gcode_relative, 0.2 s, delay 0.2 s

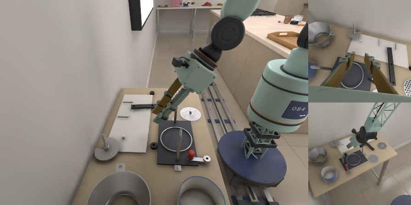R 359 -731 131, 10 -56 -82, -99 -14 -2, 42. Camera 810 -715 527, -80 -6 -60, -6 100 -2

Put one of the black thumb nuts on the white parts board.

G91 G1 X12.2 Y-1.0 Z-28.5 A-0.6 B0.8 C-2.2 S42.4
